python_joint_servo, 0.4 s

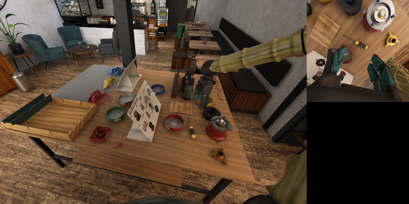R joints 150 50 8 109 -62 -55 -60, 655 -484 291, 1 -1 -100, -100 10 -1, 70. Torso joints 760. Base. Head -16 40. Camera 132 -25 818, 74 -21 -64, -27 -96 0
arm.servo_j([2.618, 0.872, 0.133, 1.909, -1.088, -0.959, -1.050])
arm.gripper.move(0.070)
torso.move(0.760)
base.move(0.000, 0.000, 0.000)
head.move(-0.278, 0.698)

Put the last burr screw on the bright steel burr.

arm.servo_j([2.525, 0.798, 0.344, 1.938, -1.073, -1.010, -1.382])
head.move(-0.277, 0.697)
